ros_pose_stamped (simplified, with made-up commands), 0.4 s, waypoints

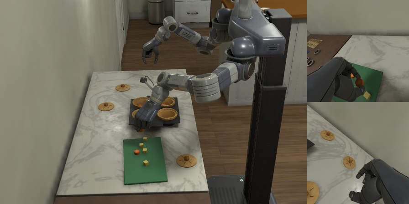R 464 -314 153, 0 -1 -100, 100 0 0, 21, tips 15 21 125, 16 72 125, 6 43 74, -10 40 66, -21 39 60. L 501 256 91, 18 -14 -97, -62 -79 0, 8, tips 15 -31 124, 16 -64 125, 7 -44 64, -10 -43 57, -22 -41 52. Base. Camera 408 1669 1021, 2 -87 -49, -100 -1 -3
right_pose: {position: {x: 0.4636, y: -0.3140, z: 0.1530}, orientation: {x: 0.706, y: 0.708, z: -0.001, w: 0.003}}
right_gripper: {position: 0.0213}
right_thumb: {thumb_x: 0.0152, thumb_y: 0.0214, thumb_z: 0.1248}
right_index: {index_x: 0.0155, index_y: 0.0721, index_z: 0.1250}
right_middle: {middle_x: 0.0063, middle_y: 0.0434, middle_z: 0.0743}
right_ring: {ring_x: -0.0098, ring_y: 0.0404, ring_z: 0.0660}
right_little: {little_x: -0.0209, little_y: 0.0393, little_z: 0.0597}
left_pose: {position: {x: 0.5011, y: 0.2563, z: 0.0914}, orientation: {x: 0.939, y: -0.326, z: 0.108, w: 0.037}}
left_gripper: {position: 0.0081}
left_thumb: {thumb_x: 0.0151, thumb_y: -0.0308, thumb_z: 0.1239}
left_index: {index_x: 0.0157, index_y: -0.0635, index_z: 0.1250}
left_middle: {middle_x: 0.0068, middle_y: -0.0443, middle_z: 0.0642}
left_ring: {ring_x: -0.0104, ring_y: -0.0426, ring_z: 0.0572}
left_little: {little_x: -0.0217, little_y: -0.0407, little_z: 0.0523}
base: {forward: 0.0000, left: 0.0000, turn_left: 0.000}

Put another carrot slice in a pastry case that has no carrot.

right_pose: {position: {x: 0.4635, y: -0.3144, z: 0.1525}, orientation: {x: 0.706, y: 0.709, z: 0.000, w: 0.003}}
right_gripper: {position: 0.0209}
right_thumb: {thumb_x: 0.0154, thumb_y: 0.0214, thumb_z: 0.1249}
right_index: {index_x: 0.0154, index_y: 0.0723, index_z: 0.1250}
right_middle: {middle_x: 0.0062, middle_y: 0.0435, middle_z: 0.0747}
right_little: {little_x: -0.0212, little_y: 0.0395, little_z: 0.0596}
left_pose: {position: {x: 0.5058, y: 0.1089, z: 0.0816}, orientation: {x: 0.929, y: -0.351, z: 0.107, w: 0.041}}
left_gripper: {position: 0.0000}
left_thumb: {thumb_x: 0.0160, thumb_y: -0.0383, thumb_z: 0.1220}
left_index: {index_x: 0.0165, index_y: -0.0568, index_z: 0.1231}
left_middle: {middle_x: 0.0067, middle_y: -0.0443, middle_z: 0.0641}
left_ring: {ring_x: -0.0101, ring_y: -0.0420, ring_z: 0.0573}
left_little: {little_x: -0.0213, little_y: -0.0405, little_z: 0.0528}
base: {forward: 0.0000, left: -0.0001, turn_left: 0.000}
